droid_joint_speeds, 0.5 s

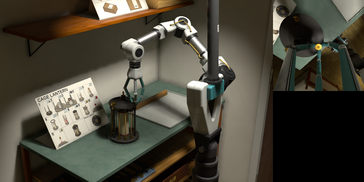R joints 130 16 -111 100 -58 76 62, 427 64 232, 0 0 -100, -98 -20 0, 18, tips 0 -16 199, 15 6 199, -10 8 199. Torso joints 298. Base. Camera -777 1592 1108, 57 -73 -38, -79 -61 0

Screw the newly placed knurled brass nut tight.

[0.00, -0.01, 0.00, 0.00, 0.00, 0.01, 0.04, 0.99, 0.000, 0.001, -0.002, -0.002, 0.001, -0.002, 0.005, 0.009, 0.002, 0.000, 0.000, 0.000, 0.000]
